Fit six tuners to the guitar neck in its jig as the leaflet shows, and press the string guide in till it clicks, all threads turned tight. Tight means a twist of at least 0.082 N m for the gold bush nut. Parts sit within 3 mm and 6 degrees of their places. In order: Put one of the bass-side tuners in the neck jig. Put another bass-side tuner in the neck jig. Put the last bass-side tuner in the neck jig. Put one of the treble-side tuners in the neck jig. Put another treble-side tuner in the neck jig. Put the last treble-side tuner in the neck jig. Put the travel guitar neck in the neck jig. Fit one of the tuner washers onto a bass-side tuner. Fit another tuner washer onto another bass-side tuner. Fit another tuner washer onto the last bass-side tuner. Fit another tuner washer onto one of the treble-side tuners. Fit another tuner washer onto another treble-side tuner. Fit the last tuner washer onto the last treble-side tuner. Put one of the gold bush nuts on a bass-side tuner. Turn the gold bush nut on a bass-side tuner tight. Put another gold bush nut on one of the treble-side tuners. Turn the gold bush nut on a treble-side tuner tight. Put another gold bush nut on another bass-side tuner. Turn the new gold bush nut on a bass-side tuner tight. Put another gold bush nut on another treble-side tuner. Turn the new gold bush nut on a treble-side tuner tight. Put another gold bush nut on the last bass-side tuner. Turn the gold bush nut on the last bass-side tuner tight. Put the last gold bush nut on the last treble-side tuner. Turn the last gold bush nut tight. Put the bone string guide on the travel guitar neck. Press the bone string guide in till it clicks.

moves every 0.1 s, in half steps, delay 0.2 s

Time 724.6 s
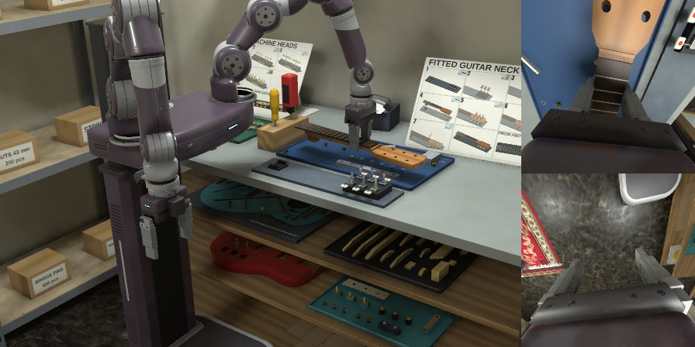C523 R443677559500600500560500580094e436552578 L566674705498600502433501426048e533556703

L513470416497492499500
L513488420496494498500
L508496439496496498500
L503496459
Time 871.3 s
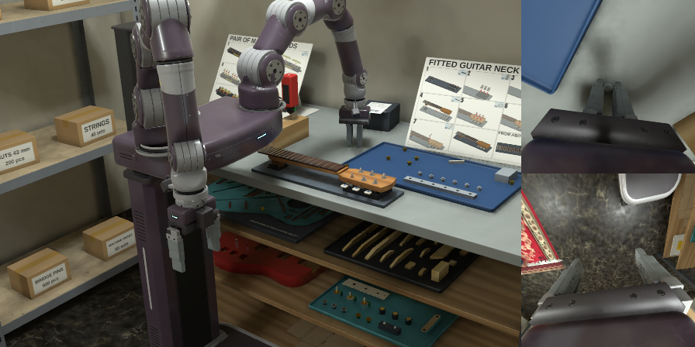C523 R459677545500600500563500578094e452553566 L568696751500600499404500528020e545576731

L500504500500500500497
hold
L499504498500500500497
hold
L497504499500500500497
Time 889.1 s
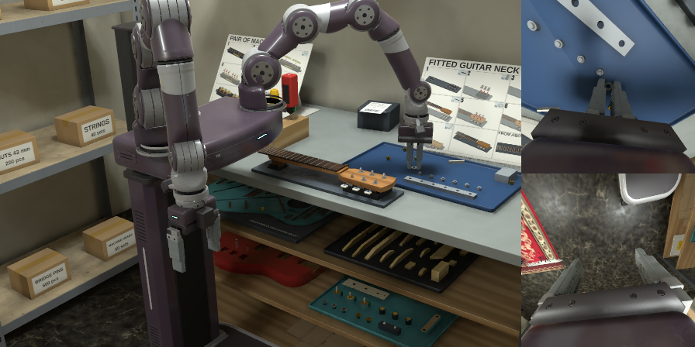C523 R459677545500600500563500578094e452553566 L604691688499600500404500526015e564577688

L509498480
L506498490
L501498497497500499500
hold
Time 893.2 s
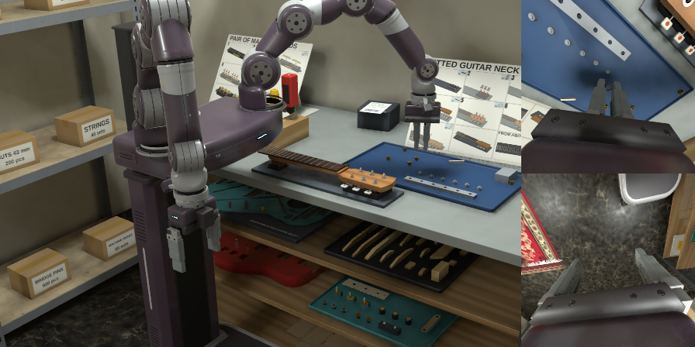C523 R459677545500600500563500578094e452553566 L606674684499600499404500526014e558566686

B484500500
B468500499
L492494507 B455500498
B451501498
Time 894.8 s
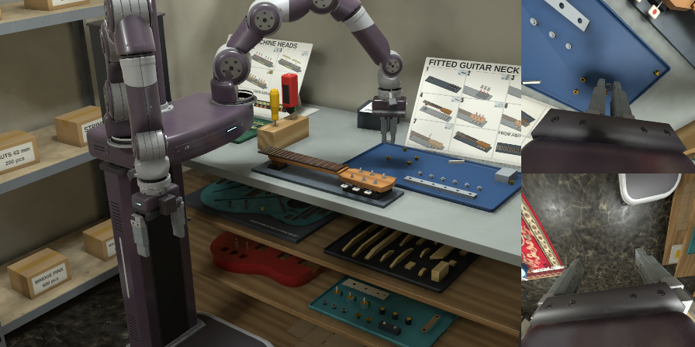C523 R439677562500600500563500578094e432553582 L586674700499600499404500527014e538566702

L478496478500514500500
L457496451500532500500
L439494425500546500500
L426494407500554500500
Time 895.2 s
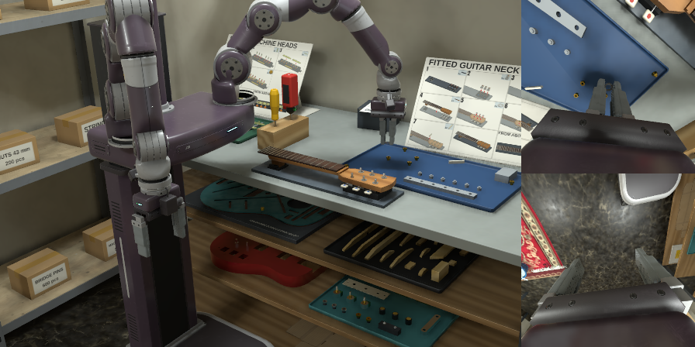C523 R439677562500600500563500578094e432553582 L582674695500600500407500538014e536564699

L419494399500560500500
L417494400498562501500
L422494409499558503500
L434496421499550503500
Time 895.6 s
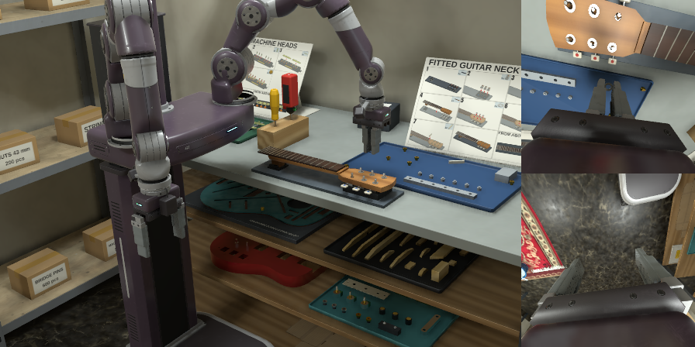C523 R439677562500600500563500578094e432553582 L566673674500600500432500573014e528558687

L451504441498536501500
L468512461498524501500
L483520480498512501500
L492524495498504501500
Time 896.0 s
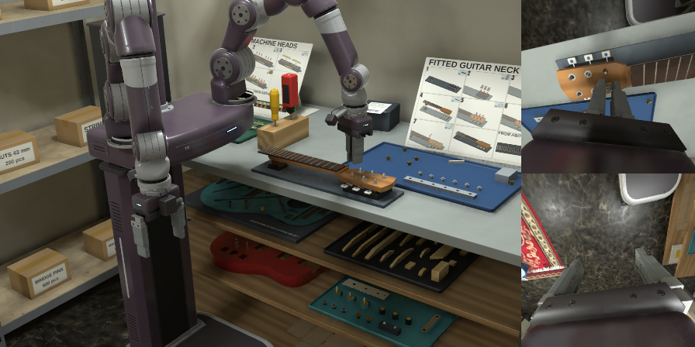C523 R439677562500600500563500578094e432553582 L555674661500600501455499589014e522557678

L497516499
L498504501
hold
hold
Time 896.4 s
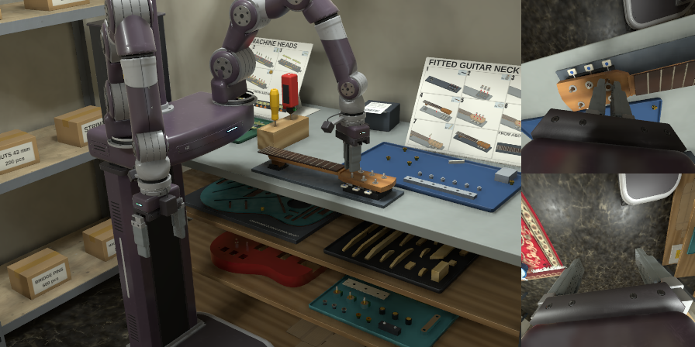C523 R439677562500600500563500578094e432553582 L554678660499600500457500590014e524559677

L500508500498500501500
L502516499
L503516501
L501514502
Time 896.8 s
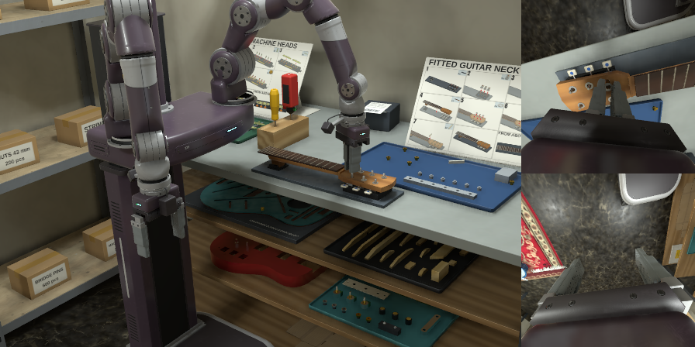C523 R439677562500600500563500578094e432553582 L554679660499600500457500590014e525561677

L498512501
L498510501
hold
hold
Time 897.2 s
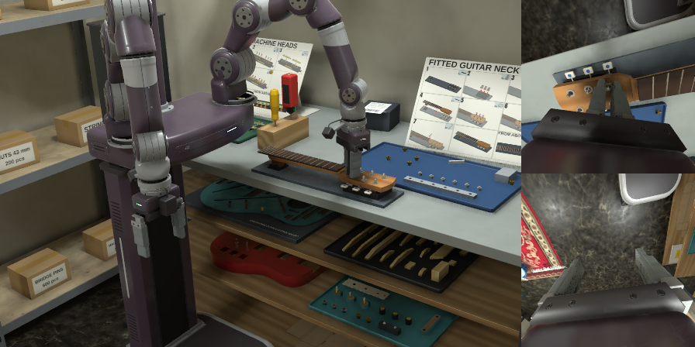C523 R439677562500600500563500578094e432553582 L554682660499600499457500590014e526563676

hold
hold
L498500501500500500510
L498500501500500500507
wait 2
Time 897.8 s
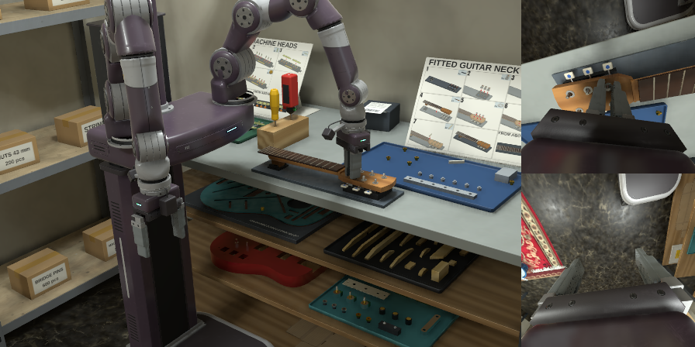C523 R439677562500600500563500578094e432553582 L554683660499600500457500590024e526563676

L499494503
L499480503
L498466501
L498462501
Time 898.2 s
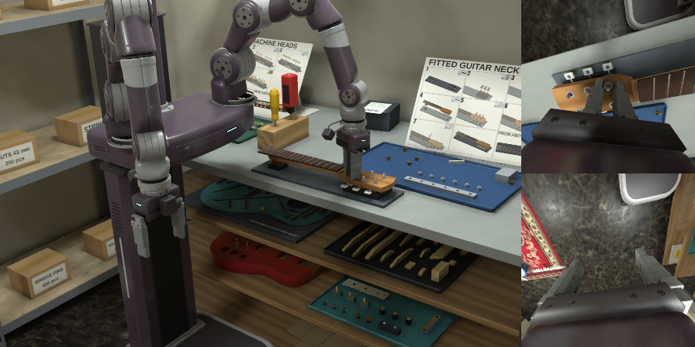C523 R439677562500600500563500578094e432553582 L554682660499600500457500590021e526562676

L498470501
L499484503
hold
hold
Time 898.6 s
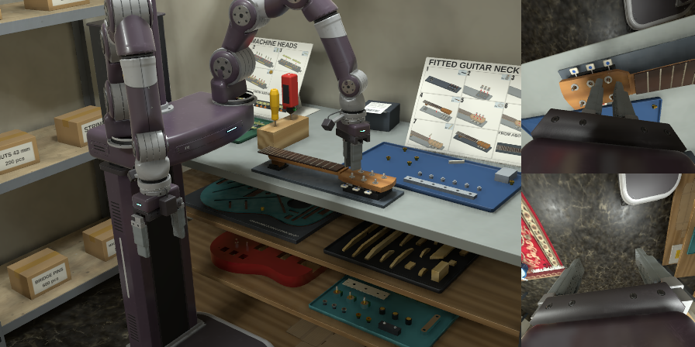C523 R439677562500600500563500578094e432553582 L554675660499600499457500590021e523558678

hold
L510484506500498500500
L526472512500494500497
L557478529500488500500
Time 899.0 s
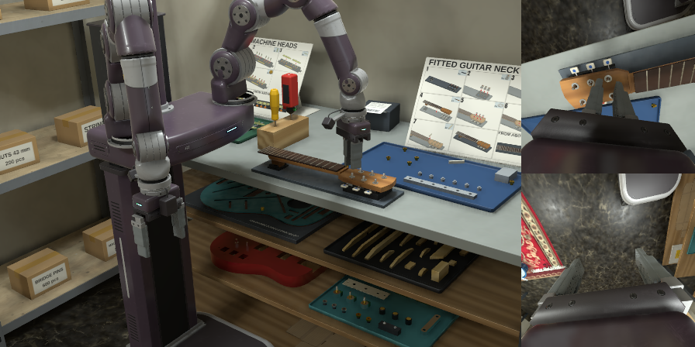C523 R439677562500600500563500578094e432553582 L555674660499600500457500590021e523558678

L586492542500482500500
L601498549500478500500
L605502551502476499500
L601510549501476497500
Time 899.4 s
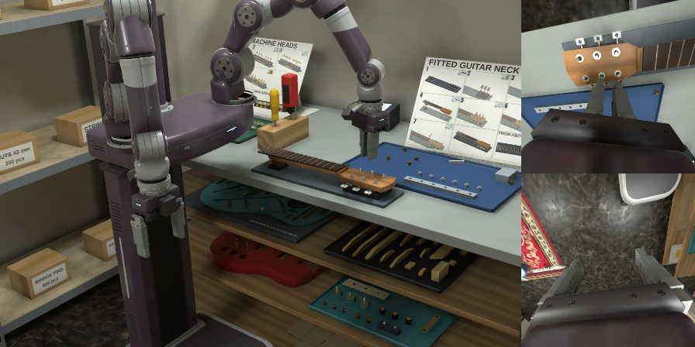C523 R439677562500600500563500578094e432553582 L572671667498600499446500584018e530561684

L596520548501478497500
L588538543501480497500
L578552537501482497500
L565558531501486497500
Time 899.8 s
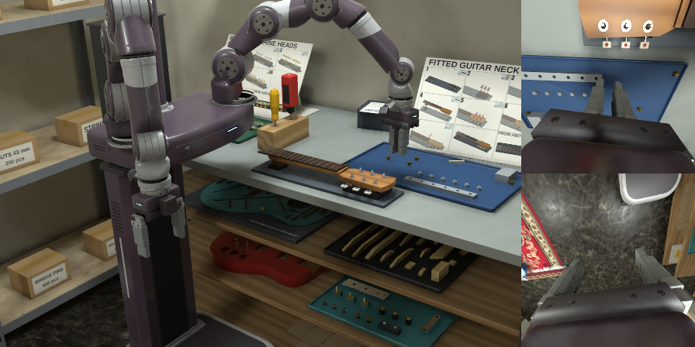C523 R439677562500600500563500578094e432553582 L593676677499600499433500574018e542573689

L552554525501488497500
L536542518501492497500
L523528512501494497500
L510512506
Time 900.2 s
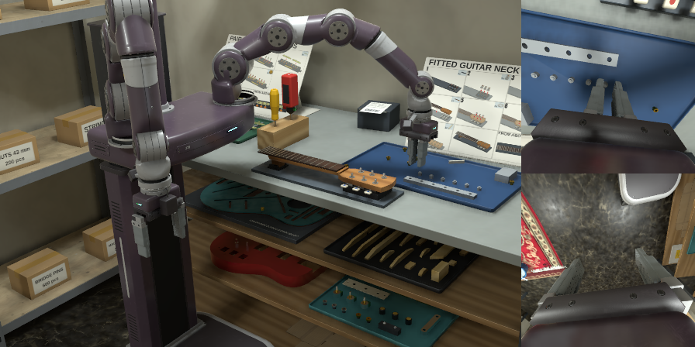C523 R439677562500600500563500578094e431553583 L605687683498600499426499568018e550589692

L501504502
hold
hold
L497508499
L497518499501500497500
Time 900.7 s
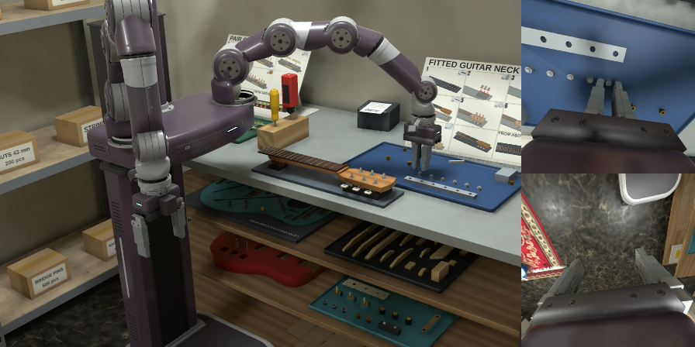C523 R439677562500600500563500578094e432553583 L606689683499600499425500566018e551591692

L498522501
L497520502
L497510502
hold
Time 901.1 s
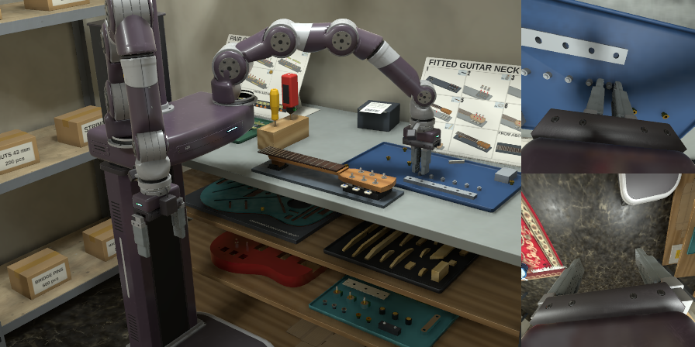C523 R439677562500600500563500578094e432553583 L606693683500600500425500566018e551594692

hold
L497498499500500500482
hold
hold
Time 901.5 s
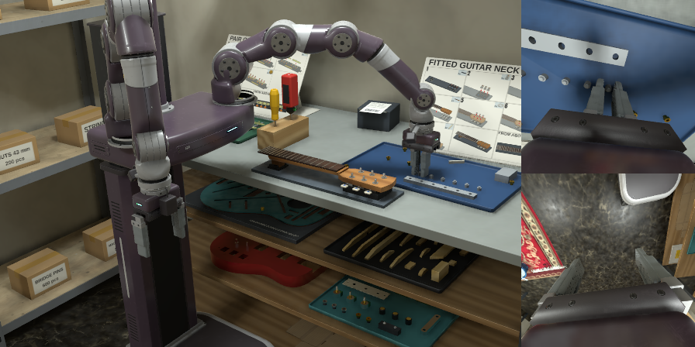C523 R439677562500600500563500578094e432553583 L606694683500600500425500566018e551594692

hold
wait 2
L488498512
L476498522
L465498528
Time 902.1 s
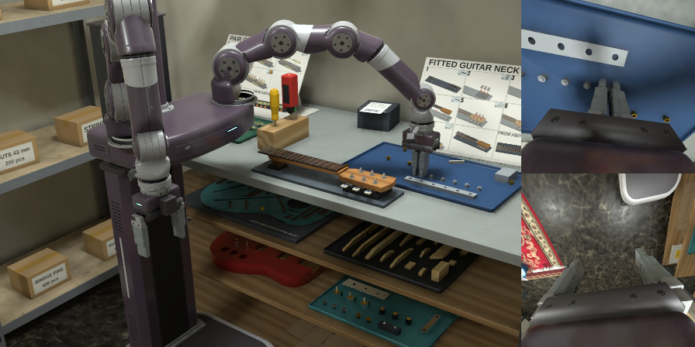C523 R439677562500600500563500578094e432553582 L606694684501600500425501567011e551593692

L462498530
L462498530
L464498529
L465498528
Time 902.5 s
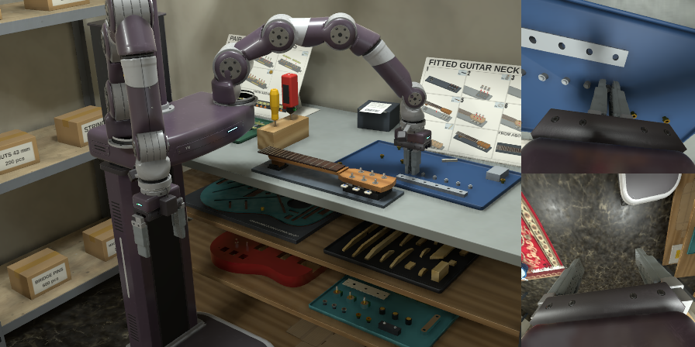C523 R439677562500600500563500578094e431553583 L600694689501600500425501567011e549588695

L464498529
L464500529
L464500529
L465500528
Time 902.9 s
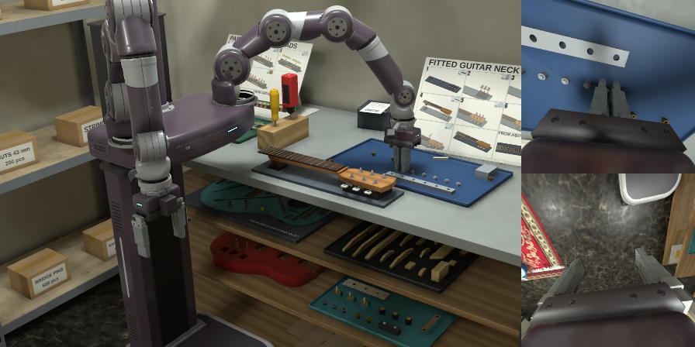C523 R439677562500600500563500578094e431553583 L594694694501600500425501567011e547584698

L467500527
L471500522
L475500517
L484500512
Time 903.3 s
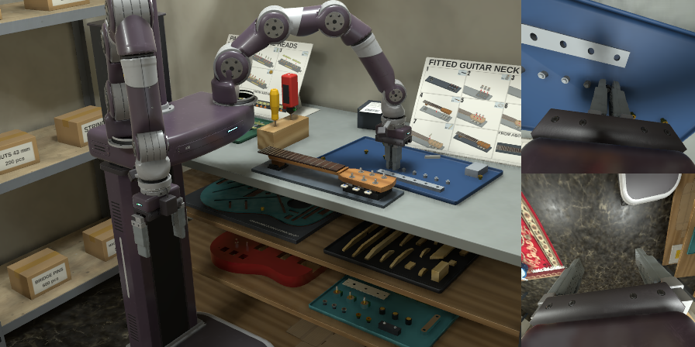C523 R439677562500600500563500578094e431553583 L588694699501600499425501566011e545581701

hold
hold
hold
L487500510501496502500
L480500517501492502500
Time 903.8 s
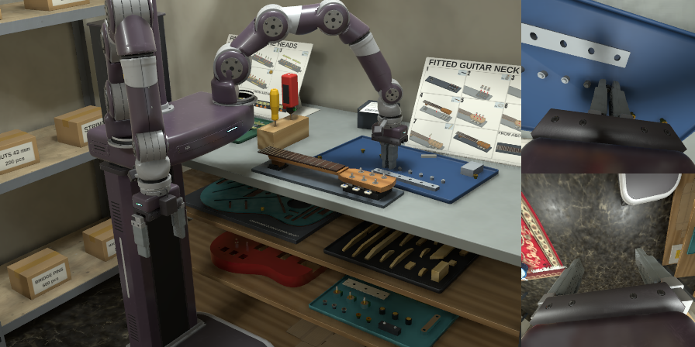C523 R439677562500600500563500578094e432553582 L587694700501600500425501566011e545580702

L475500520500490500500
L473500521500490500500
L471500522501490502500
L474500523499490503500
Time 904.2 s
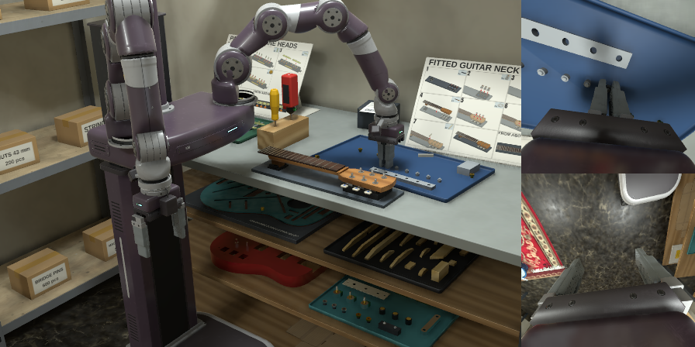C523 R439677562500600500563500578094e431553583 L584694703502600500421502562011e544578704

L474500523499490503500
L474500523501490502500
L473500521501490502500
L473500521501490502500
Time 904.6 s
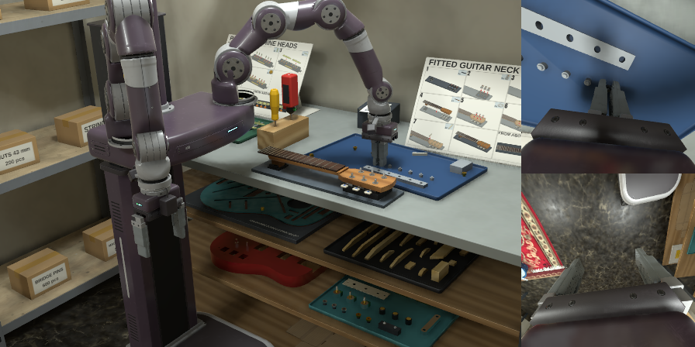C523 R439677562500600500563500578094e431553583 L580694707502600500417502556011e542577706

L475500520501490502500
L478500518501492502500
hold
hold
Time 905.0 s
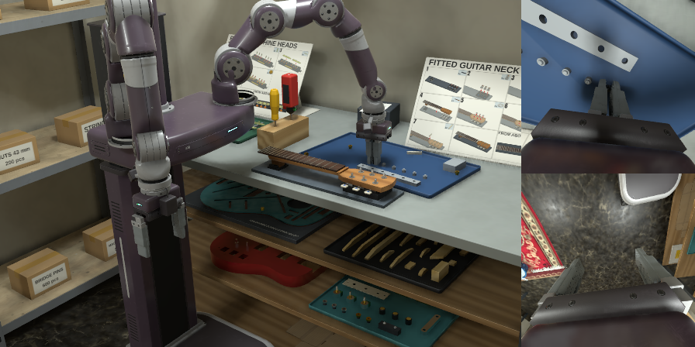C523 R439677562500600500563500578094e432553582 L576694710501600500414501551011e541576708

hold
hold
L487500513
L477500523
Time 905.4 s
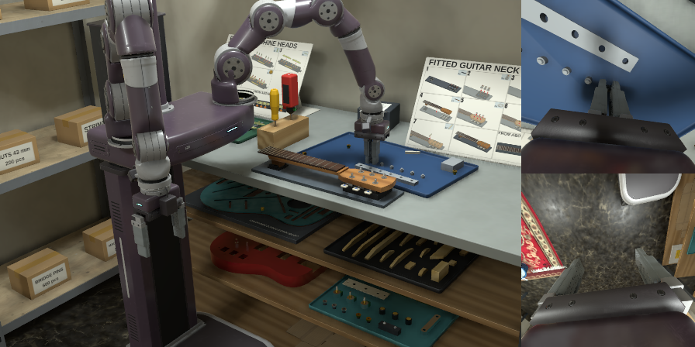C523 R439677562500600500563500578094e432553582 L576694711501600500414501550010e541576708

L472500528
L471500529499498503500
L471500529
L472502528
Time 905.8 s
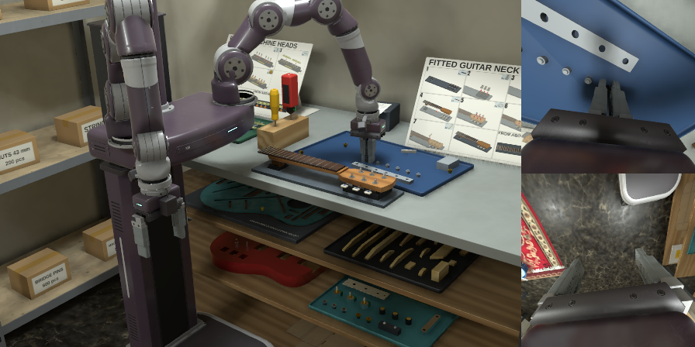C523 R439677562500600500563500578094e431553583 L572694715501600500413501550011e540574712

L472502528
L472502528
L473502525
L477502521
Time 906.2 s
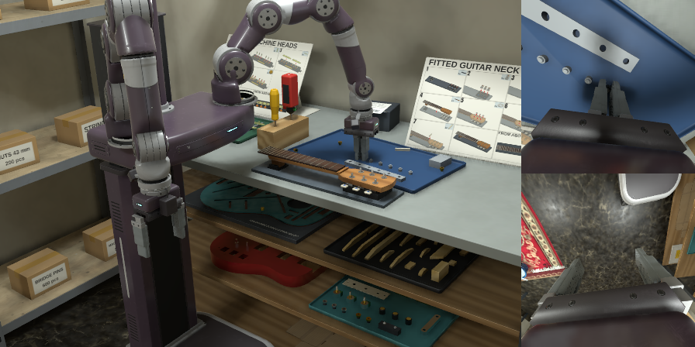C523 R439677562500600500563500578094e432553582 L568694720501600499413501550011e538573716

L483500515
L490500506501500502510
L496500500501500502508
L497500499
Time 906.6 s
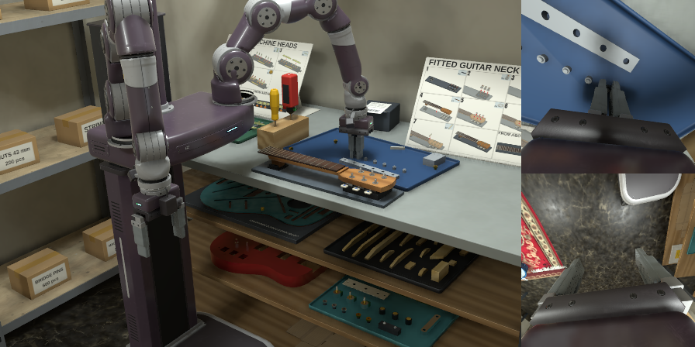C523 R439677562500600500563500578094e432553582 L565694723501600500413501550021e537573717

hold
hold
hold
L485474506499490498500
L469450514499478498493
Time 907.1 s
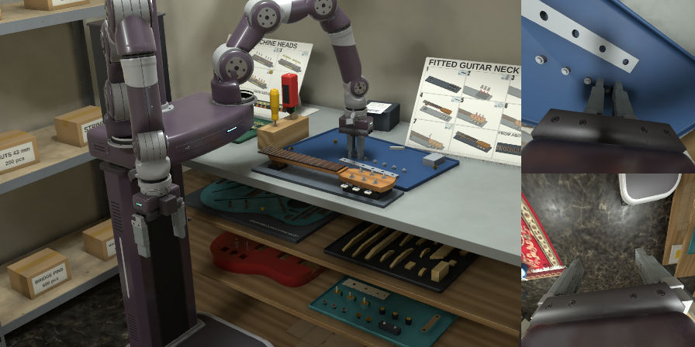C523 R439677562500600500563500578094e432553582 L565694723500600500413500550019e537573717

L439438527500458500500
L411440539500438500500
L393456547498424501500
L385476550498418501500
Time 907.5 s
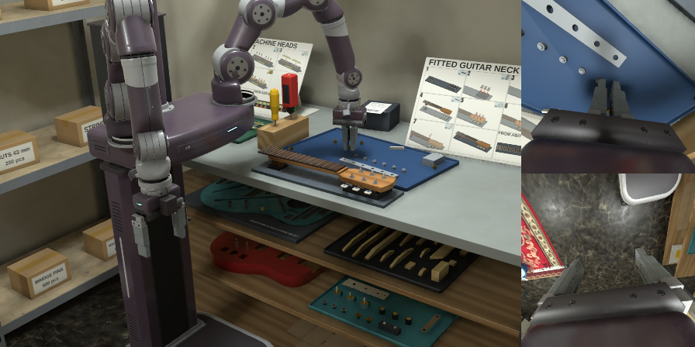C523 R439677562500600500563500578094e432553582 L556684727501600500404501529012e527561720

L384490551499416503500
L384500551499416503500
L398514544501426502500
L417524536501442502500
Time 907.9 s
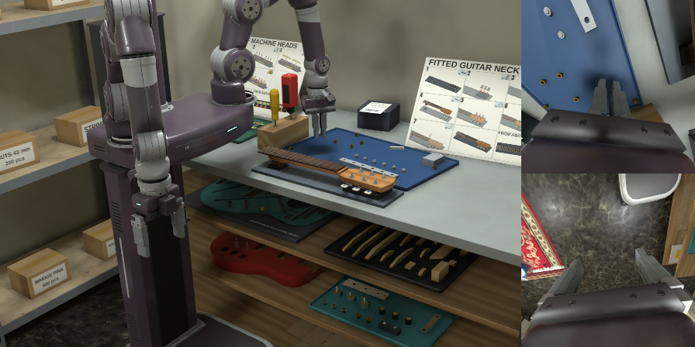C523 R439677562500600500563500578094e432553582 L532680738501600499405501469012e513555729

L440526524501458502500
L461522516501472502500
L480514510
Re502500499 L492506502500496500500e496506505
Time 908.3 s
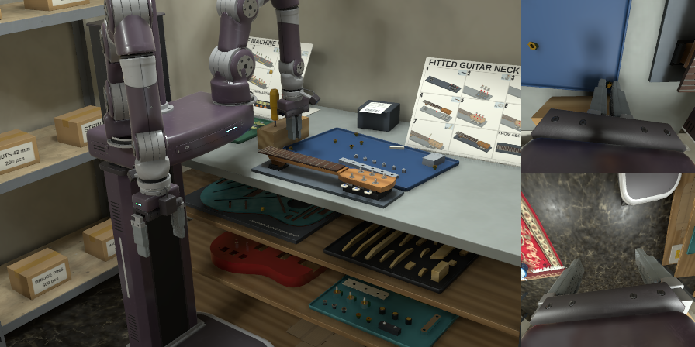C523 R439677562500600500563500578094e432553582 L517684744501600500424501435012e508558737

Le497502499
hold
hold
L498500501
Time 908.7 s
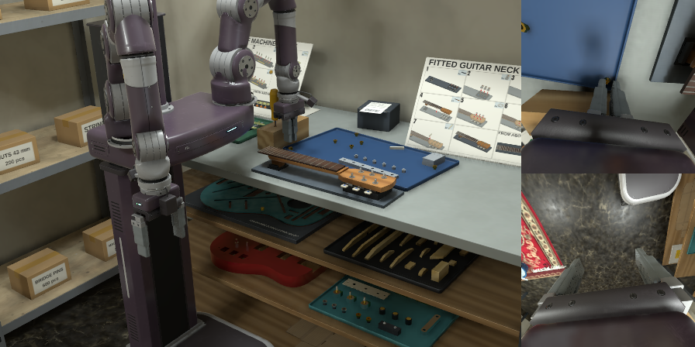C523 R439677562500600500563500578094e432553582 L515685745500600500427500432012e508559737

hold
L497504499500500500488
Re502500499 L496514498e498516501
Re503500498 L495522499e497522499
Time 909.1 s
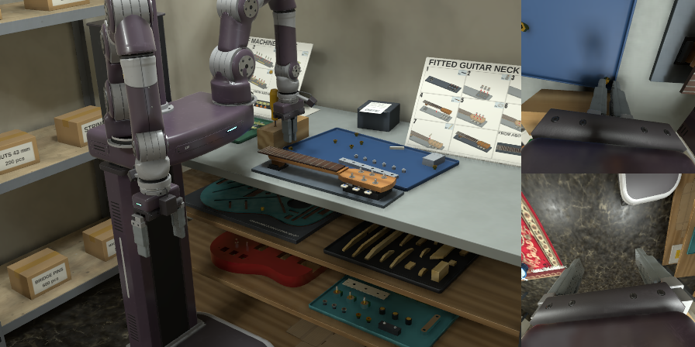C523 R439677562500600500563500578094e432553582 L515686745500600500427500432000e508560738

Re503500498 L496520498e497520499
Re503500498 L496514498e497514499
L497508499500502500500
L500504500
